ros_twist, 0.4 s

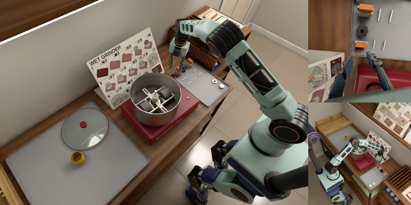R 621 -117 96, -1 0 -100, -93 -36 1, 48. Base. Camera 158 552 926, 37 -40 -84, -69 -72 4

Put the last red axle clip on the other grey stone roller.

twist: {linear: {x: -0.004, y: -0.002, z: -0.114}, angular: {x: 0.00, y: 0.00, z: 0.02}}
gripper: {position: 0.048}
cmd_vel: {linear: {x: 0.000, y: 0.000}, angular: {z: 0.000}}
